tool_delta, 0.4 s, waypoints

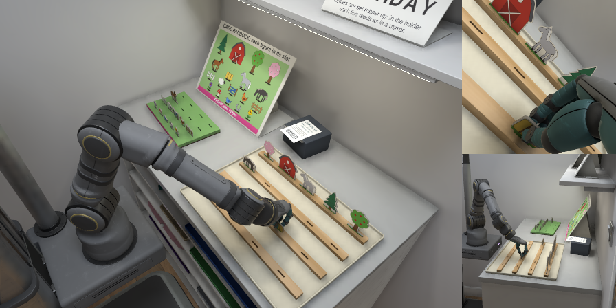R 115 731 513, 7 100 5, 81 -9 58, 0, tips 13 35 104, 18 45 105, 3 46 105. Base. Camera 769, -1 68 73, 100 1 0

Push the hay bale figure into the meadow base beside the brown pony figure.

R500500493t502513495i499491496m500495498 B500500500
